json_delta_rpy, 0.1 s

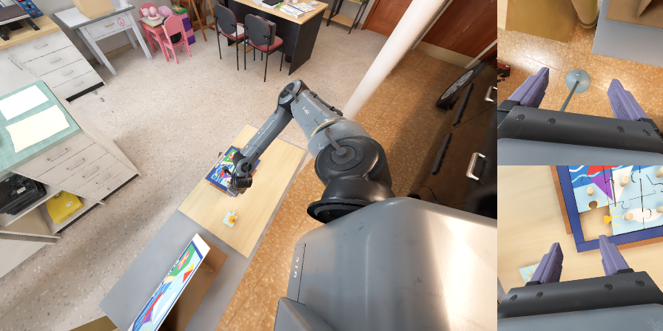R 343 -334 83, 29 -9 -95, -29 -96 0, 58. L 245 422 212, 23 12 -96, -25 -95 -18, 94. Base. Head -73 61. Camera 179 -62 902, 14 -46 -88, -96 -29 0

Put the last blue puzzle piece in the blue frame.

{"right": {"position": {"x": -2.9, "y": 22.4, "z": -0.7}, "rotation": {"roll": 0.0, "pitch": -0.7, "yaw": -3.4}}}
